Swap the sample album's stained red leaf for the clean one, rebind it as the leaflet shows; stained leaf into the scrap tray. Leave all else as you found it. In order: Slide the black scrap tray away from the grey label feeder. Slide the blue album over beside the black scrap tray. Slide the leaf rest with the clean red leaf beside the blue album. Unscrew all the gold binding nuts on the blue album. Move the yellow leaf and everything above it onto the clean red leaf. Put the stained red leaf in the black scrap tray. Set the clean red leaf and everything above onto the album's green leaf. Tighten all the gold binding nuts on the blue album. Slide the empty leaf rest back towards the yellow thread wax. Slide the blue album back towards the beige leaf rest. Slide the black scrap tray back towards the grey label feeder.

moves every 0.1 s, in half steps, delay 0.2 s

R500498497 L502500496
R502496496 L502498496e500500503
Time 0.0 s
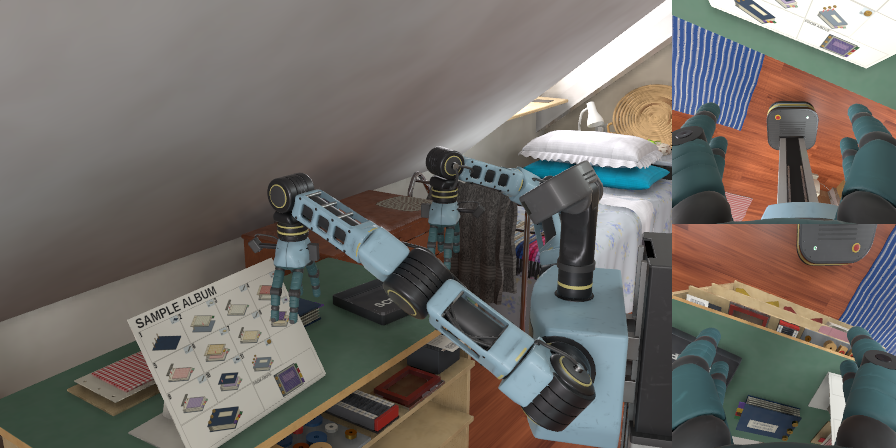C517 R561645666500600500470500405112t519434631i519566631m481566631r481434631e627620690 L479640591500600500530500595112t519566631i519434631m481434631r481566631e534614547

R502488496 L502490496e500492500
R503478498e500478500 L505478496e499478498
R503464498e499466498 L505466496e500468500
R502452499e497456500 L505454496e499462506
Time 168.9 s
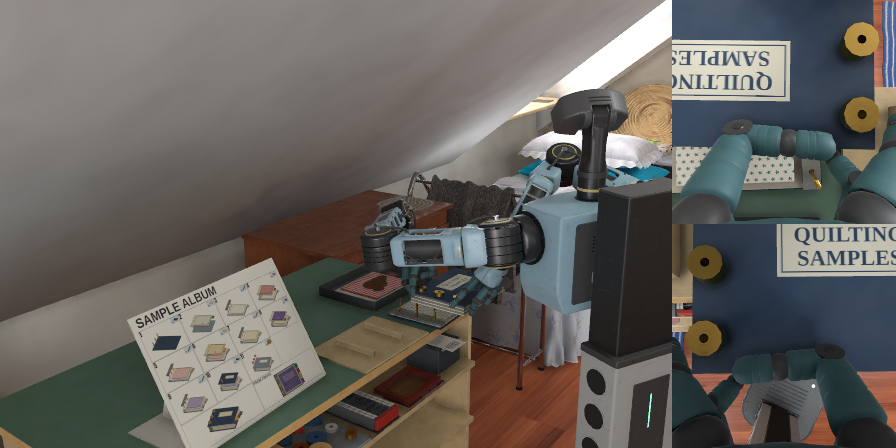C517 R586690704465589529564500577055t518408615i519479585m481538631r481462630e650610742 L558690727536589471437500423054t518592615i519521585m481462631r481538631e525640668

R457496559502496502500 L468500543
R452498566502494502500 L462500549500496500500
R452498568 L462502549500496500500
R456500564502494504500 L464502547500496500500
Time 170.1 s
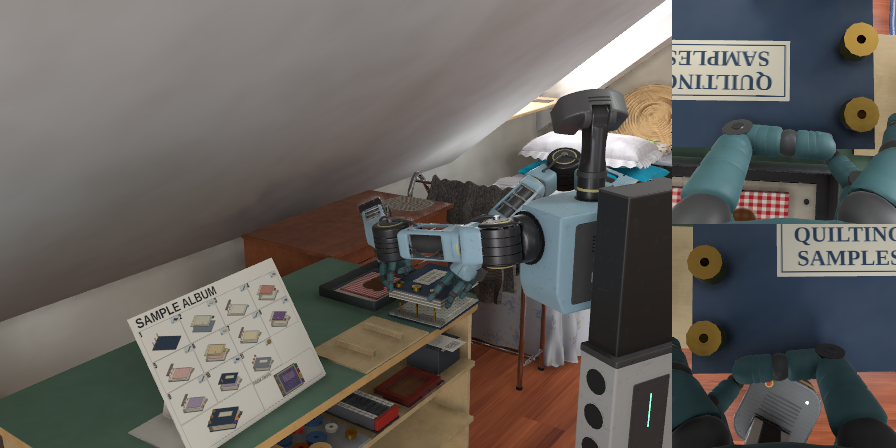C517 R573693722463589527560500580055t518408615i519479585m481538631r481462630e653614745 L544692743537589472441500420054t518592615i519521585m481462631r481538631e533639682

R497498506 L510500495
L510502495
R497502506 L510504495
R497506506 L510508495
R497508506 L510508495
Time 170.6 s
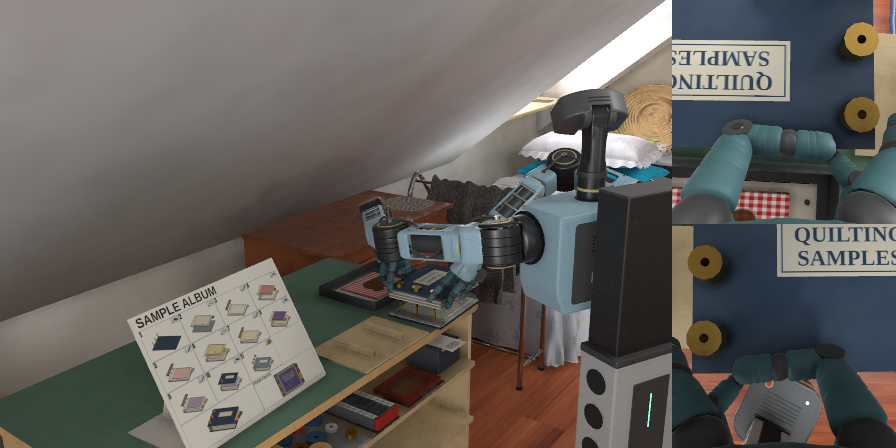C517 R573693722463589527560500580055t518408615i519479585m481538631r481462630e653614745 L544693743537589472441500420054t518592615i519521585m481462631r481538631e533639682

R497506506 L510508495
hold
hold
hold
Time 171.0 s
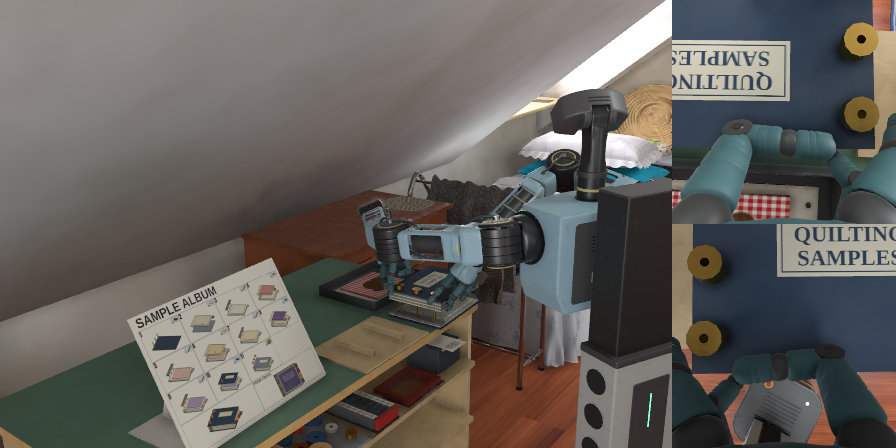C517 R573695722463589528560500580055t518408615i519479585m481538631r481462630e652615745 L545694743537589472441500420054t518592615i519521585m481462631r481538631e533640682

hold
R496500506 L510502495
R496504506 L508506495
R496508506 L508510495
R496510504 L510512495
R496510504 L511512493
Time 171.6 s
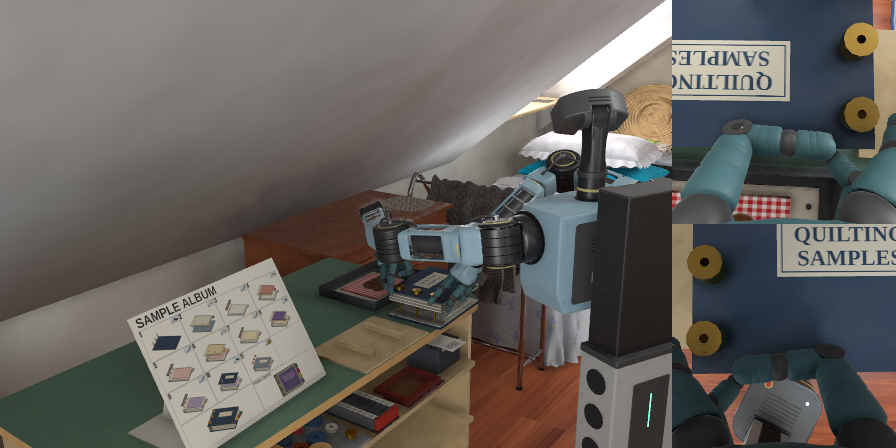C517 R574695722463589528560500580055t518408615i519479585m481538631r481462630e652615745 L545695743537589472441500420054t518592615i519521585m481462631r481538631e533640682

R496508504 L511510493
hold
L510502495
hold
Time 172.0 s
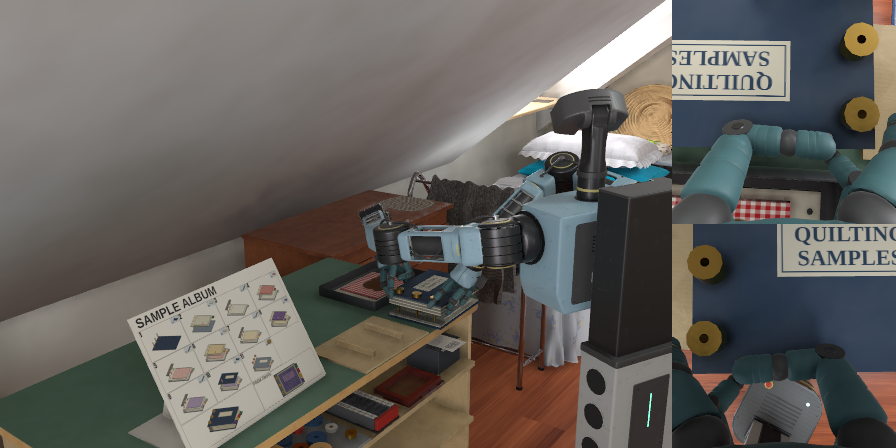C517 R573698722463589527560500580055t518408615i519479585m481538631r481462630e652617745 L544697743537589472441500420054t518592615i519521585m481462631r481538631e534641682

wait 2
R497500506 L510502495
R497502508 L510506495
R497508508502498502500 L510510495
R497510508 L508514495498500498500
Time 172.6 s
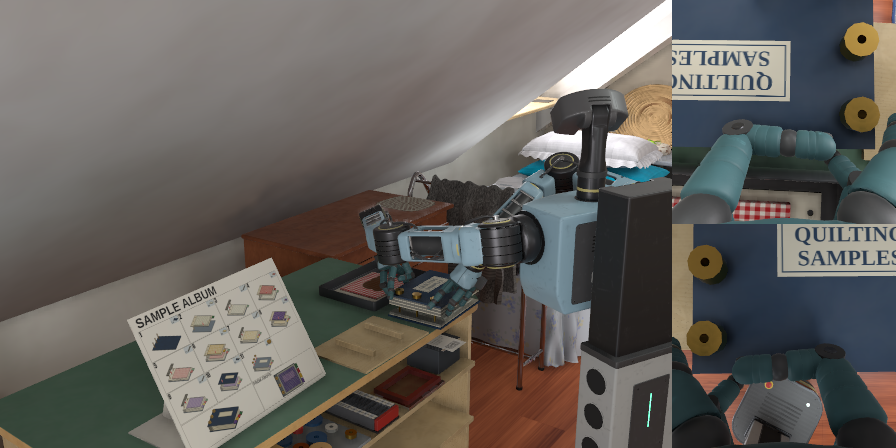C517 R573698722463589528560500580055t518408615i519479585m481538631r481462630e651617745 L544698743537589472440500420054t518592615i519521585m481462631r481538631e534641682

R497512506 L508514495
R496510506 L510512495
R496506506 L510508495
R497504506 L510506495
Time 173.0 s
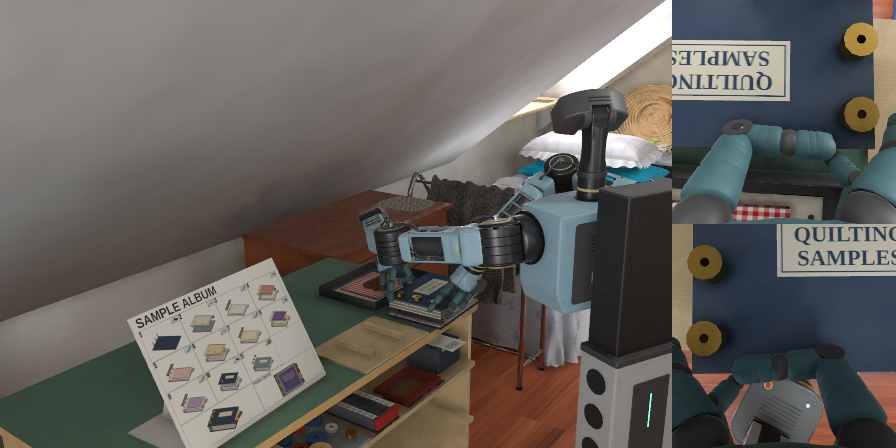C517 R573700722463589527560500580055t518408615i519479585m481538631r481462630e651618745 L544700743537589472441500419054t518592615i519521585m481462631r481538631e534642683

hold
hold
hold
hold
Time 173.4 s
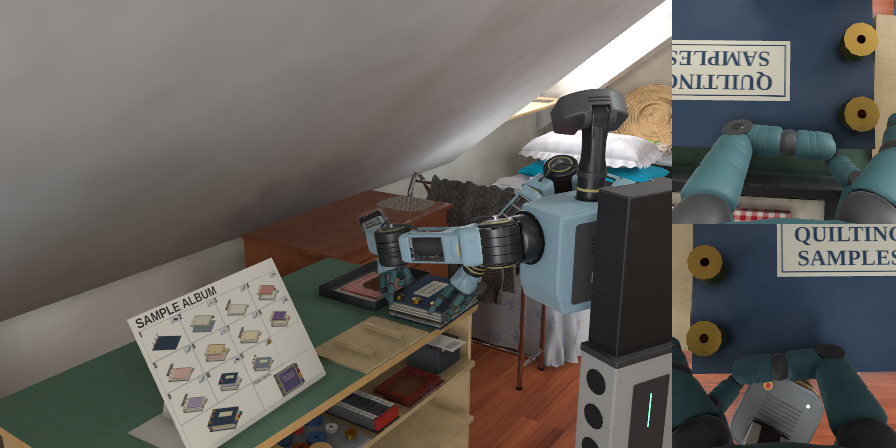C517 R573702722463589527559500580055t518408615i519479585m481538631r481462630e651619745 L544701743538588472441500419054t518592615i519521585m481462631r481538631e534643683

R496498506 L510502495
R496502506 L510504495
R496504506 L510506495
R496504506 L509508493
hold
